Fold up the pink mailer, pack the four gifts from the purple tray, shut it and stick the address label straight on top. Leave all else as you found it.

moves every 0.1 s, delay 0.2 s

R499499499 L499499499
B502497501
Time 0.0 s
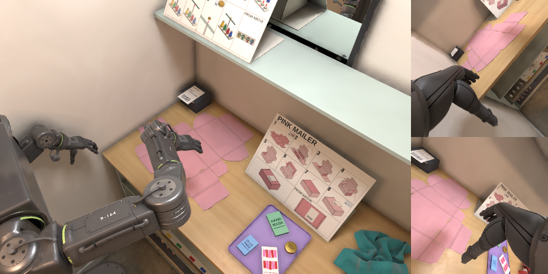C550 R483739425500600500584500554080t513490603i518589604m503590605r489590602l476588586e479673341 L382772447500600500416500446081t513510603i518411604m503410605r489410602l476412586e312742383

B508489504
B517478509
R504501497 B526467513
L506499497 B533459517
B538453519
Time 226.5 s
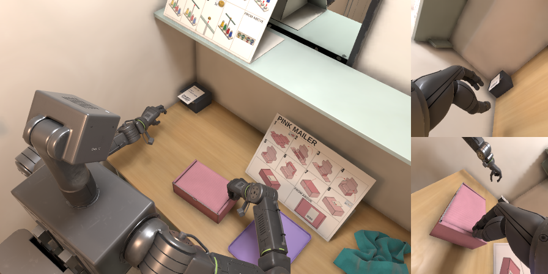C550 R526775403492599511441486580000t513534605i518542606m504542605r489543602l477544592e541726307 L454770499527576559454564438035t513485604i520437606m505437606r492466556l482467551e377744407

R482499520500495500500 L466499507501494500500e484496496 B498496478
R482499522500495500500 L464499507500494500500e484496495 B498496477
R481499522501494500500 L462498507501494500500e483496495 B498496476
R480499523501494500500 L462499507500494500500e484497493 B499496476
R481499523500494500500 L462500507500494500500e485497493 B498496476
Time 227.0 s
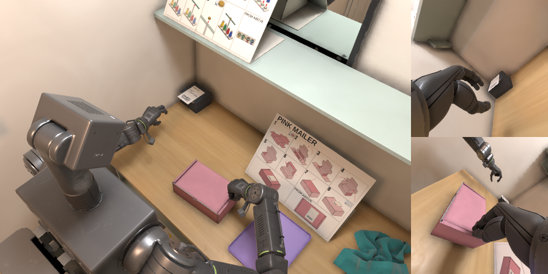C550 R527775402492599511441486580000t513534604i518542606m504541605r489543602l477544592e539729307 L455770498527576559454564439035t513485604i520437606m505437606r492466556l482467551e378743407

R481500522500494500500 L463499507500494500500e485497493 B498496477
R482499521500495500500 L465499507500494500500 B498496478
R483499519501495500500 L467499506500495500500 B499497479
R485499518500496500500 L470499505500495500500 B499497481
R486500517500496500500 L473499505501496500500 B499497483
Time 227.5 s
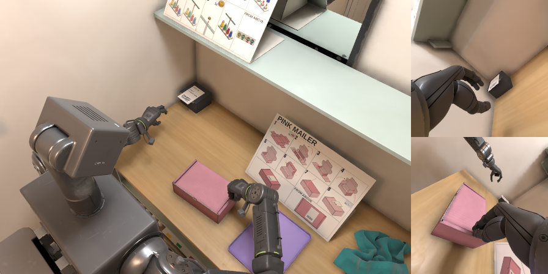C550 R527776402491599511441486580000t513534604i518542606m504541605r489543602l477544592e536730307 L455770498527576559454564439035t513485604i520437606m505437606r492466556l482467551e378741407

R488499515500496499500 L476500505501496500500 B499498486
R490499511 L480499503500497500500 B499498488
R492499508501498500500 L485499502500497501500 B499499491
R494499505500498500500 L490499501 B500499494
L495499500
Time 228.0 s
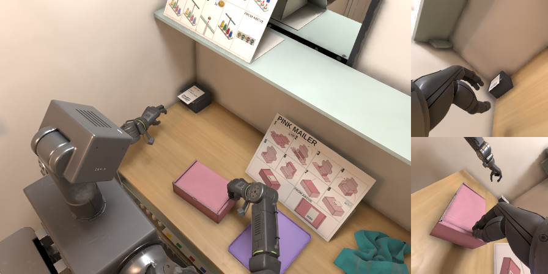C550 R526776403492599511441486580000t513534604i518542606m504541605r489543602l477544592e534730308 L454770499527576559454564439035t513485604i520437606m505437606r492466556l482467551e379741406

hold
hold
hold
hold
hold
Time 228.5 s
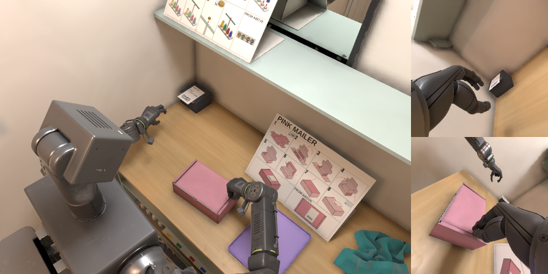C550 R526775404492599511440486579000t513534604i518542606m504541605r489543602l477544592e534730309 L454770499526576559454564438035t513485604i520437606m505437606r492466556l482467551e379741406

hold
R500499499e501502501 Le499501503
Re502504501 L500498499e497503504
Re503507500 Le495505505
Re504509500 Le494506506
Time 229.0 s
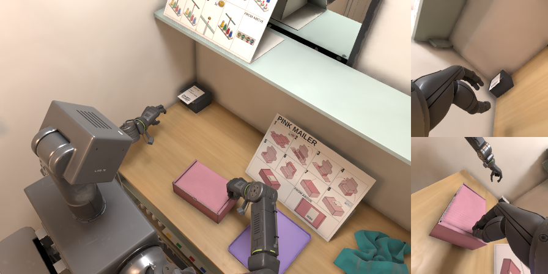C550 R526775403492599511440486579000t513534604i518542606m504541605r489543602l477544592e534730309 L454770499526576559454564438035t513485604i520437606m505437606r492466556l482467551e379741407

Re504510500 Le493507508
Re505512500 Le491507509
Re506514500 Le491509510
R500498499e506515500 Le490510511
Re507516501 Le490511511
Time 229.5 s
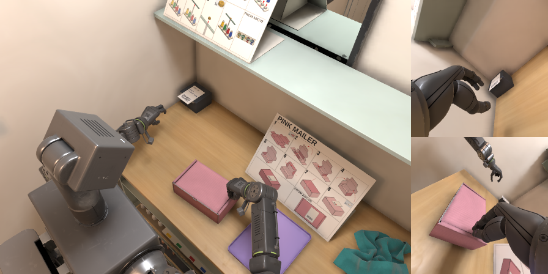C550 R526775403492599511440486579000t513534604i518542606m504541605r489543602l477544592e536735308 L454770499526576559454564438035t513485604i520437606m505437606r492466556l482467551e375744409

Re507517501 Le490511512
Re507518501 Le490511512
Re507518502 Le491511512
Re507518502 Le491511512
Re507518503 Le492511512
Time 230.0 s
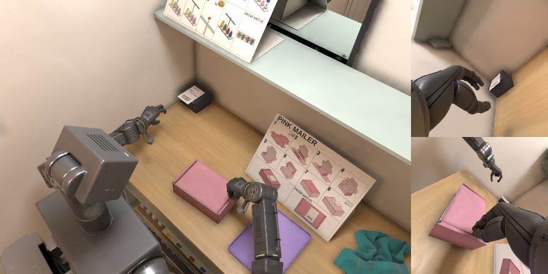C550 R526775404492599511440486579000t513534604i518542606m504541605r489543602l477544592e539742308 L454770499526576559454564438035t513485604i520437606m505437606r492466556l482467551e371748414

Re506518503 Le492511512
Re506517503 Le493510512
Re506517504 Le494510512
Re506517504 Le494510512
R500500498e506517504 Le494510511
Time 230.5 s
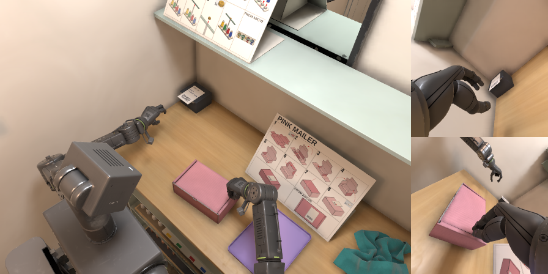C550 R526775404492599511440486579000t513534604i518542606m504541605r489543602l477544592e541749309 L454770499526576559454564438035t513485604i520437606m505437606r492466556l482467551e367753419

Re506516505 Le495510511
Re505515504 Le496509510
Re504513504 Le497508508
R500500499e503511504 Le498506507
Re502509504 Le498505506
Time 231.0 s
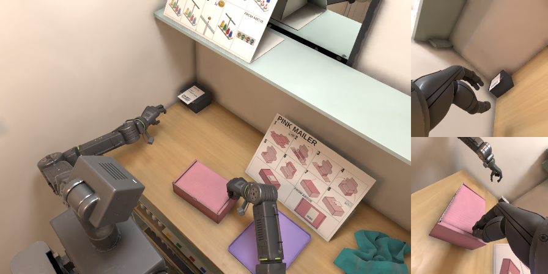C550 R526775403492599511440486579000t513534604i518542606m504541605r489543602l477544592e544756311 L454770499526576559454564438035t513485604i520437606m505437606r492466556l482467551e365757423

L500500498
Re501506502 Le500504504
R499500498 L500500499
hold
hold
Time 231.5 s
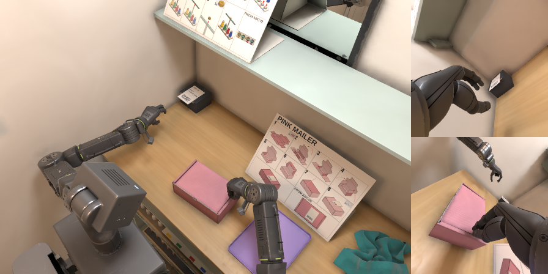C550 R526775403492599511440486579000t513534604i518542606m504541605r489543602l477544592e544759312 L454770499526576559454564438035t513485604i520437606m505437606r492466556l482467551e364758424

hold
L506511522507500494500
L513522546514500489500
L520531562519500486500
L525533563520500487500
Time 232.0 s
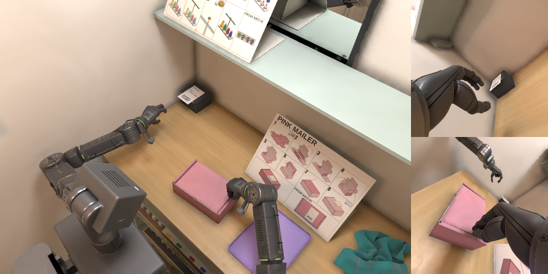C550 R526775403492599511440486579000t513534604i518542606m504541605r489543602l477544592e544759312 L455772505530571564458570442035t513485604i520437606m505437606r492466556l482467551e369764424

L526531556517500489500
L526527549515500490500
L526522540511501492500
L526518534507501494500
L526512528504500497500
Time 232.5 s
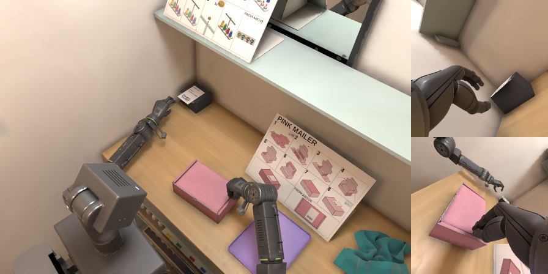C550 R526775403492599511440486579000t513534604i518542606m504541605r489543602l477544592e544759312 L465783530540549578471587461035t513485604i520437606m505437606r492466556l482467551e405784422

L524507524
L522503519
L518501515
L512499509
hold
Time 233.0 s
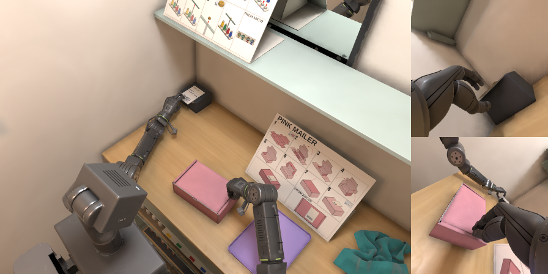C550 R526775403492599511440486579000t513534604i518542606m504541605r489543602l477544592e544759312 L475787541542545579473589464035t513485604i520437606m505437606r492466556l482467551e426775430

L502499500
hold
hold
hold
Lt500495500i500506500m500506500
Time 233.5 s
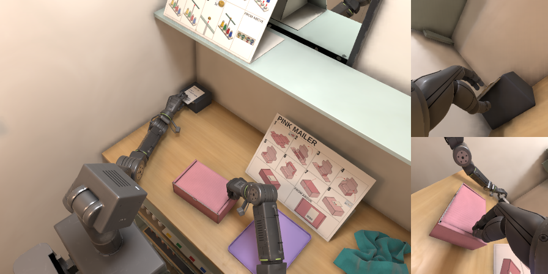C550 R526775403492599511440486579000t513534604i518542606m504541605r489543602l477544592e544759312 L477787542541545579473589464035t513485604i520437606m505437606r492466556l482467551e428772431

L499498498
Lt500495500i500506500m500506500
Lt500496500i500506500m500506500
Lt500496500i500506500m500506500
Lt500496500i500506500m500506500
Lt500496500i500506500m500506500
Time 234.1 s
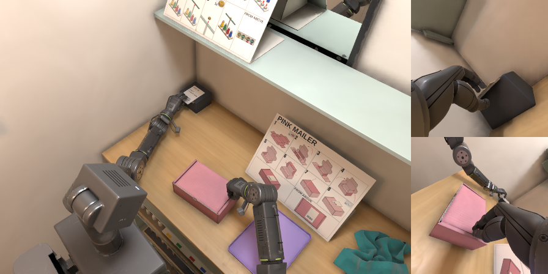C550 R526775403492599511440486579000t513534604i518542606m504541605r489543602l477544592e544759312 L477787542541545579473589464020t513478604i520446606m505446606r492466556l482467551e428772431

Lt500496500i500506500m500506500
Lt500496500i500506500m500506500
Lt500495500i500501499m500502499
Lt500495500m500500499
Lt500495500
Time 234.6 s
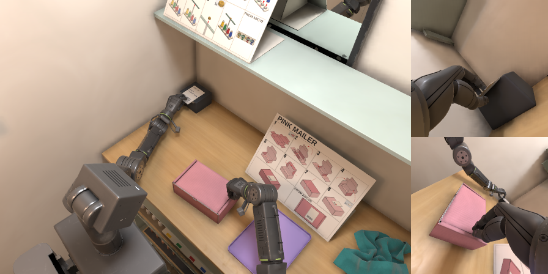C550 R526775403492599511440486579000t513534604i518542606m504541605r489543602l477544592e544759312 L477787542541545579473589464008t513473605i520452606m505453606r492466556l482467551e428772431

Lt500495500
Lt500495500
Lt500495500
Lt500498499i500501500m500502499r500500499l500500499
L499496498t500494497i499504499m500504498r500500498l500500498
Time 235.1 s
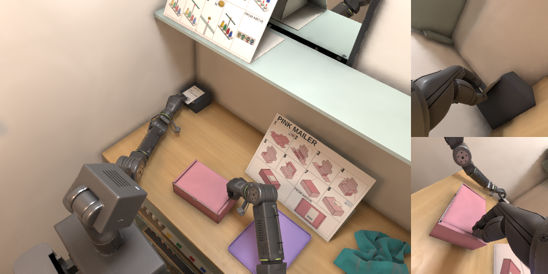C550 R526775403492599511440486579000t513534604i518542606m504541605r489543602l477544592e544759312 L477787542541545579473589464002t513466605i520451605m505452606r492466556l482467551e428772431

L499490497t501493497m500505498l501500498
L497483496t501491496i499506498m500506497r500500497l501500498
L495477494m500507497l501500498
L491471491t500492497r500500498
L488466487r500500498l500500498
L484461481t500492497m499504498r500500498l500500498
